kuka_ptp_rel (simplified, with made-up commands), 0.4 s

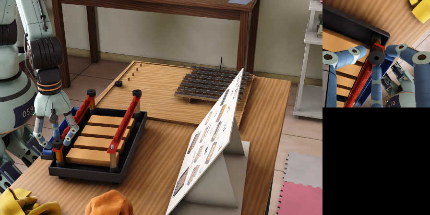R joints 41 29 90 8 54 130, 390 -351 906, 0 0 -100, -100 -7 0, 37, tips 0 -27 146, 23 13 146, -22 14 146. Torso joints 211. Base. Camera 1010 -1247 1585, -30 82 -48, 94 33 -1

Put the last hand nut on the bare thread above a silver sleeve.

PTP_REL {A1 -2.53, A2 -6.55, A3 5.10, A4 -0.49, A5 1.05, A6 -5.68}
GRIP(37.3)
